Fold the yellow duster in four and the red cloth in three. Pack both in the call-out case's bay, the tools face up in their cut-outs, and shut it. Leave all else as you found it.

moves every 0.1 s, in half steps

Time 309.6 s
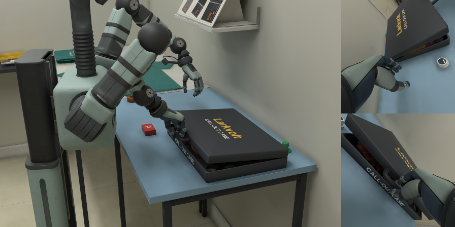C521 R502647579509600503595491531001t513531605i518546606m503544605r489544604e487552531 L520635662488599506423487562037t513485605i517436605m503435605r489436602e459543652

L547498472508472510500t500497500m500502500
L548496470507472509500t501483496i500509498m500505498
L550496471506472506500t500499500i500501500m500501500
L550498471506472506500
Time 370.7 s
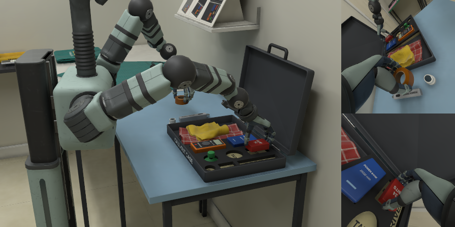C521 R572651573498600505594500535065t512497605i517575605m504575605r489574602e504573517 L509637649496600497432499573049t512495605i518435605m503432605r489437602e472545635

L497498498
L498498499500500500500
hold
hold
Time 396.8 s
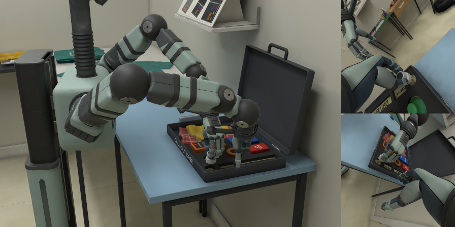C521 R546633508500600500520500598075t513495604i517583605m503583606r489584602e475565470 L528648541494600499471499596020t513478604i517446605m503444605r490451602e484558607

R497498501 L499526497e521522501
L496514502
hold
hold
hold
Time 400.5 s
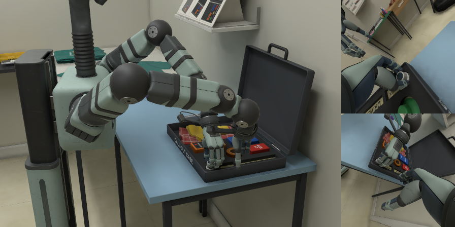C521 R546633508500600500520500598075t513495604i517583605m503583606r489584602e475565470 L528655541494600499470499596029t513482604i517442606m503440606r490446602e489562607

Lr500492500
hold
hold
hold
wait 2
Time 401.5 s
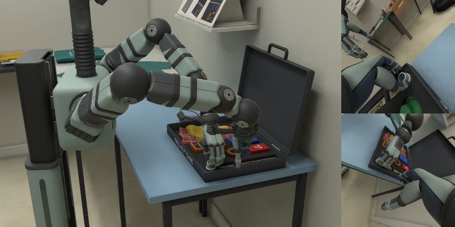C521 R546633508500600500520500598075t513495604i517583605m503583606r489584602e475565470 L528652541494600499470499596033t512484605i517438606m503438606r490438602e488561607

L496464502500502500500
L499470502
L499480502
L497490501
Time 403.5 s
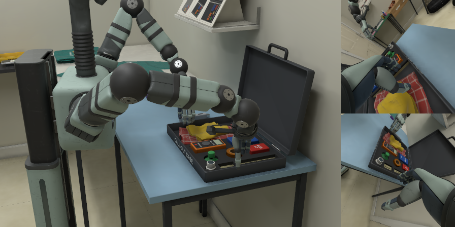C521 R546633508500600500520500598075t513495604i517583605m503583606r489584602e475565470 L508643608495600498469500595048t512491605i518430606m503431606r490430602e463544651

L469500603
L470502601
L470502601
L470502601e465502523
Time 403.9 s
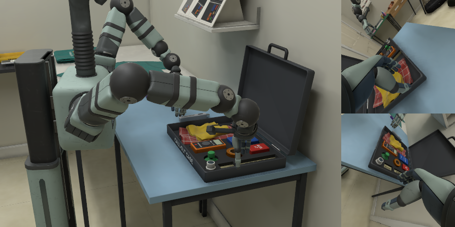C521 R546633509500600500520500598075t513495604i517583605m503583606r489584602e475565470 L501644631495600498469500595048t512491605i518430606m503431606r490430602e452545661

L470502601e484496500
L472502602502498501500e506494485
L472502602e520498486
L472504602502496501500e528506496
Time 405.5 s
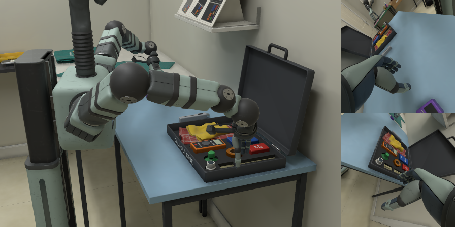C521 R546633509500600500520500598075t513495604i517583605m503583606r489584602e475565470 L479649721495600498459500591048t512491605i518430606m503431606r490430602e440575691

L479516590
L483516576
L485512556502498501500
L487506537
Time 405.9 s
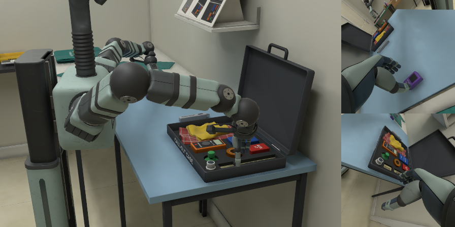C521 R546633509500600500520500598075t513495604i517583605m503583606r489584602e475565470 L475652736495600498458500591048t512491605i518430606m503431606r490430602e438594698

L491502518
hold
hold
hold
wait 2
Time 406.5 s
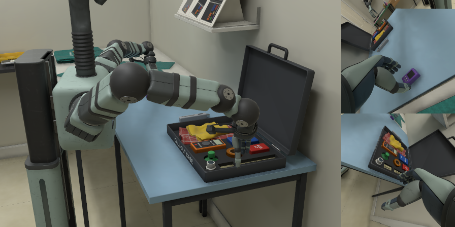C521 R546633509500600500520500598075t513495604i517583605m503583606r489584602e475565470 L475653738495600498458499591048t512491605i518430606m503431606r490430602e439597698

L499496495
L498496492
hold
hold
hold
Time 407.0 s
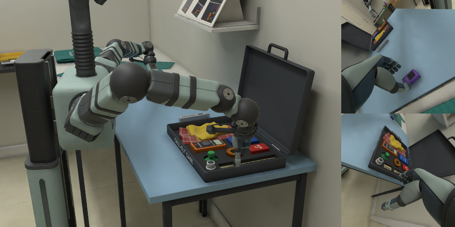C521 R546633509500600500520500598075t513495604i517583605m503583606r489584602e475565470 L475652737495600498458499591048t512491605i518430606m503431606r490430602e438596698

L496504495t500498500i500502500m500502500r500502500
L494512494t501494500
L492520493t500499500i500501500r500501500
L490528494i500501500r500501500
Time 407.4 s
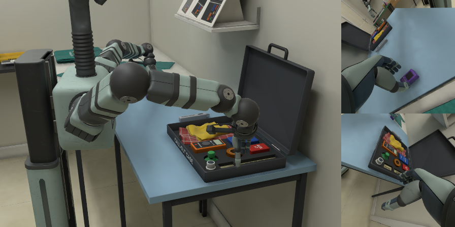C521 R546633509500600500520500598075t513495604i517583605m503583606r489584602e475565470 L474655737495600498458499591043t513487605i517432606m503432606r490431602e438597698

L491528495
L495524497
L499516497
L499510497
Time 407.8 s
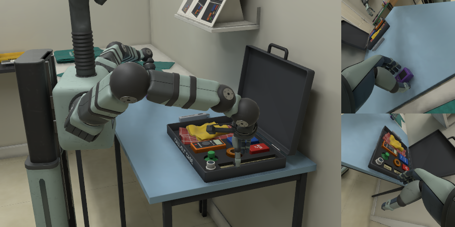C521 R546633509500600500520500598075t513495604i517583605m503583606r489584602e475565470 L474661736495600498458499591044t512489604i517432606m503432606r490432603e438599698

hold
hold
hold
Lt500497500i500504500m500504500r500504500
Lt500495500i500505500m500506500r500505500
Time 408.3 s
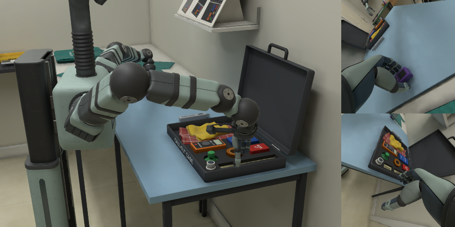C521 R546633509500600500520500598075t513495604i517583605m503583606r489584602e475565470 L474662736495600498458499591043t512489605i517433606m503433606r490433603e438599698

Li500505500r500505500
Lt500496500i500506500m500506500r500505500
Lt500496500i500506500m500506500r500506500
Lt500496500i500506500m500506500r500506500
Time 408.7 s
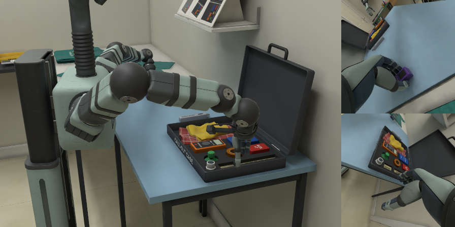C521 R546633509500600500520500598075t513495604i517583605m503583606r489584602e475565470 L474662736495600498458499591030t513483605i517441606m503441606r490440603e438599698

Lt500496500i500506500m500506500r500506500
Lt500495500i500506500m500506500r500506500
Lt500499500i500503500m500502500r500506500
Lt500492498i500504498m500502498r500506500
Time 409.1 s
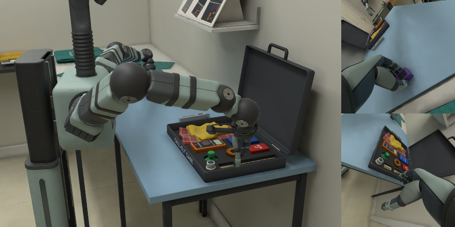C521 R546633509500600500520500598075t513495604i517583605m503583606r489584602e475565470 L474662736495600498458499591024t513482605i517445606m503446606r490446603e438599698

Lt501485496i500507497m500503498r500503499
Lt501480495i500509497m500504498r500503499
Lr500504498
Li500510497m501505498r500503499
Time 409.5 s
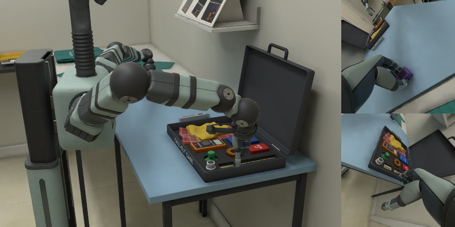C521 R546633509500600500520500598075t513495604i517583605m503583606r489584602e475565470 L474662736495600498458499591022t514480605i518445605m503446605r490448603e438599698

hold
hold
hold
hold
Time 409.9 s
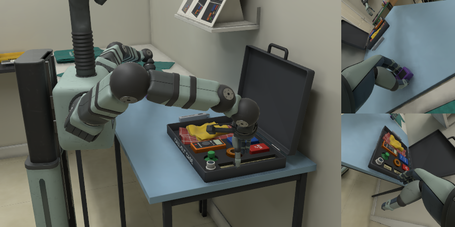C521 R546633509500600500520500598075t513495604i517583605m503583606r489584602e475565470 L474662736495600498458499591022t514481605i518446605m504446605r489448603e438599698

L500478496
L503458488500502500500
L511448467
L517444445
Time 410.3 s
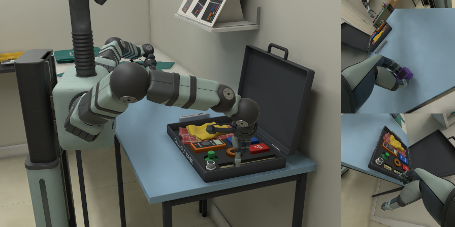C521 R546633509500600500520500598075t513495604i517583605m503583606r489584602e475565470 L476653732495600499459499591022t514481605i518446605m504446605r489448603e437594698

L522454429
L523468418t499482495i499510497m500504499r500504499
L525480412
L526486413498500499500
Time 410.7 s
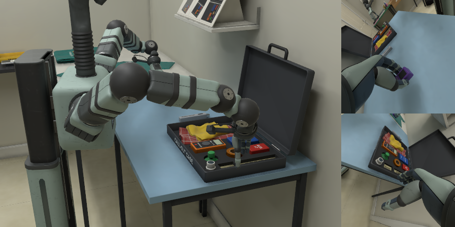C521 R546633509500600500520500598075t513495604i517583605m503583606r489584602e475565470 L481647714495600499458499591022t513481605i518446605m504446605r489448603e442574691

L526488413e548428447
L526488413
L525488412
L526488413500502500500
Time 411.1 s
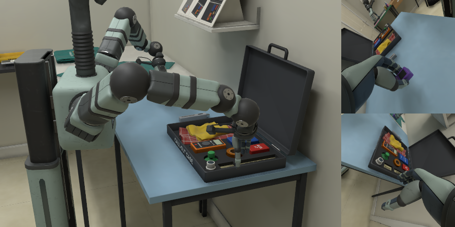C521 R546633509500600500520500598075t513495604i517583605m503583606r489584602e475565470 L487645695495600499458499591022t513481605i518446605m504446605r489448603e453560679

L526490413
L527490411498504499500
L526490413498506499500t498482495r501505498
L527490416
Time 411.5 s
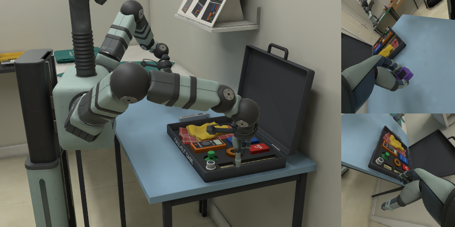C521 R546633509500600500520500598075t513495604i517583605m503583606r489584602e475565470 L494643676495600499461499592022t513481605i518446605m504446605r489448603e461552665

L528492414500504500500
L528492414500506500500
L527494416498506499500
L525494415498506499500
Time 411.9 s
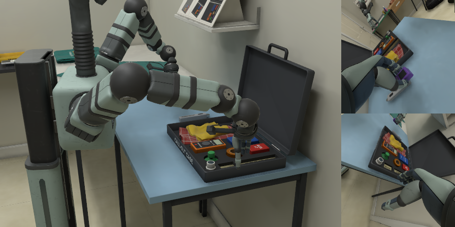C521 R546633509500600500520500598075t513495604i517583605m503583606r489584602e475565470 L500642657495600499465499594022t513481605i518446605m504446605r490448603e466547653

L527494416500506500500
L528496414500506500500
L528498414
L527498416498504499500
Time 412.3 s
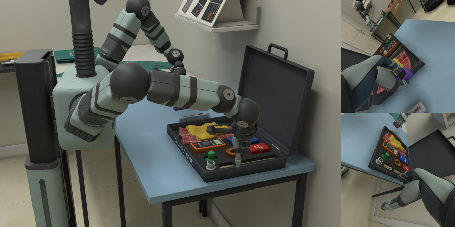C521 R546633509500600500520500598075t513495604i517583605m503583606r489584602e475565470 L507642638495600499469499595022t513481605i518446605m504446605r490448603e469545642

L527498416498504499500
L529498417500504500500
L530498415500504500500
L530498415498504499500
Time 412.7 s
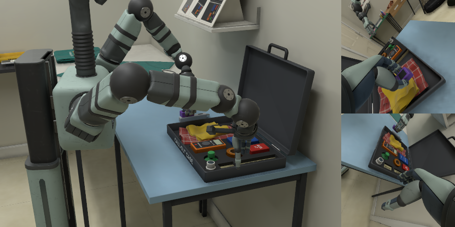C521 R546633508500600500520500598075t513495604i517583605m503583606r489584602e475565470 L514642619495600500472499596022t513481605i518446605m504446605r490448603e472545631

L529498417498504499500
L530498418498506499500
L531498416
L531498416500504500500
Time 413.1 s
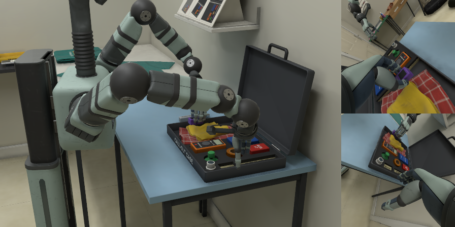C521 R546633508500600500520500598075t513495604i517583605m503583606r489584602e475565470 L521642600495600500475499597022t513481605i518446605m504446605r490448603e475546622

L529500420500504500500
L530500418499504497500
L529498420499504497500
L529498417500504500500e518520481
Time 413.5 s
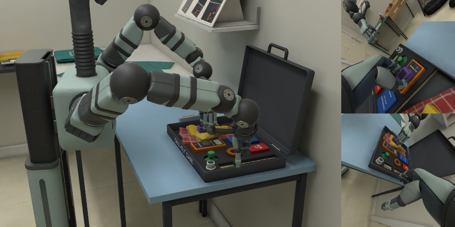C521 R546633508500600500520500598075t513495604i517583605m503583606r489584602e475565470 L528642581495600500479499598022t513481605i518446605m504446605r490448603e478550614

L529498417e522522494
L530498418498502499500e523524493
L530498418e528528489
L529500417e528532484
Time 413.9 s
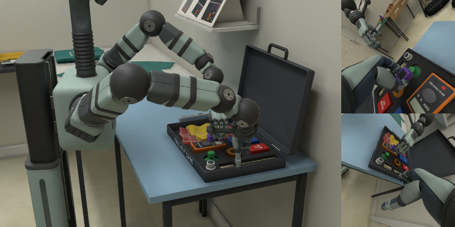C521 R546633508500600500520500598075t513495604i517583605m503583606r489584602e475565470 L535642562495600500480499598022t513481605i518446605m504446605r490448603e483555612

L528504419e531538483
L525512424e532544482
L522526436e534548483
L515536455e530546485
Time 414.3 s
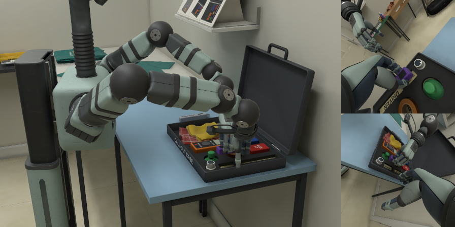C521 R546633508500600500520500598075t513495604i517583605m503583606r489584602e475565470 L541646546494600500480499598022t513481605i518446605m504446605r490448603e490564608

L506536478e522534490
L499530495e515524498
L498516503e510514503
hold
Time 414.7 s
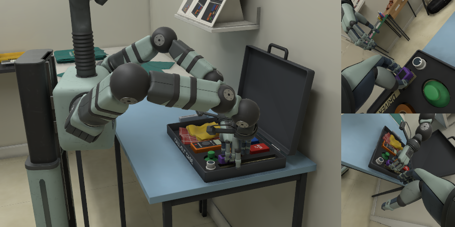C521 R546633508500600500520500598075t513495604i517583605m503583606r489584602e475565470 L542652545495600500480499598022t513481605i518446605m504446605r490448603e493568607

hold
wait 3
L497498505
hold
hold
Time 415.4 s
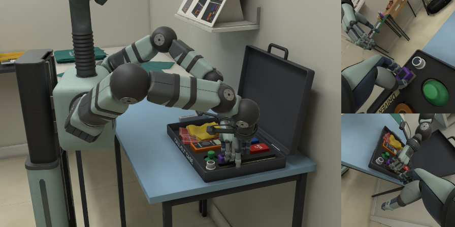C521 R546633508500600500520500598075t513495604i517583605m503583606r489584602e475565470 L541652545495600500480499598022t513481605i518446605m504446605r490448603e493568607

hold
L499504502
L499508502501498498500
L499510502
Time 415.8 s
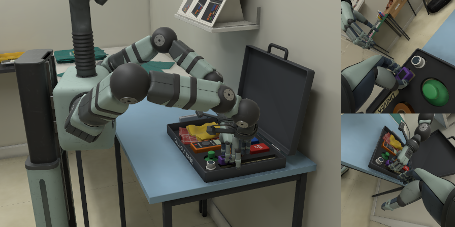C521 R546633508500600500520500598075t513495604i517583605m503583606r489584602e475565470 L542653545496600500480499598022t513481605i518446605m504446605r490448603e493569607

L497508501500498500500
hold
L499500502
hold
